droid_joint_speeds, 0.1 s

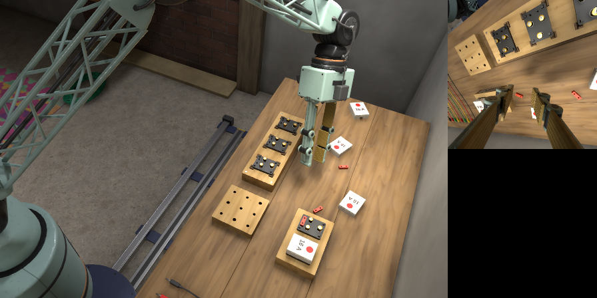R joints 36 45 79 -24 74 -90, 610 -594 116, -44 -16 -88, 82 -47 -33, 44. Torso joints 50. Base. Camera -80 -690 886, 58 32 -75, 48 -88 0

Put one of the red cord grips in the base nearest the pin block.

[0.52, -0.19, 0.34, 0.74, -0.66, -0.58, 0.75, 0.000, 0.000, 0.000, 0.00]
